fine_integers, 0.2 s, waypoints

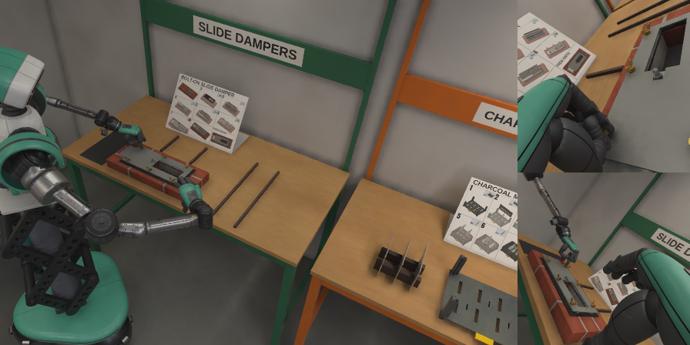R 474 -302 238, -1 65 -76, 0 76 65, 96, tips 15 -8 124, 21 102 125, 4 103 125, -13 103 121, -27 98 105. L 461 260 73, 27 -21 -94, -89 32 -33, 0, tips 21 -44 80, 17 -51 126, 6 -44 75, -10 -40 66, -22 -39 59. Base. Camera 122 -1429 1397, 39 65 -66, 89 -46 8
47439,-30225,23830,63,-29372,-10840,9569,1521,-809,12415,2081,10234,12529,444,10286,12519,-1252,10295,12120,-2722,9832,10539,46082,25994,7263,-17036,24625,-5072,0,2099,-4380,8031,1704,-5132,12564,597,-4373,7461,-953,-3990,6606,-2235,-3905,5947,0,0,0

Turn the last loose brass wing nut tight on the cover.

47479,-30101,23842,60,-29375,-10812,9600,1524,-818,12413,2077,10231,12530,444,10353,12520,-1247,10368,12202,-2797,10151,10327,48079,27929,7140,-17065,24554,-4950,0,2101,-4390,8014,1704,-4732,12464,596,-4373,7453,-951,-3990,6597,-2236,-3906,5939,-36,-42,1
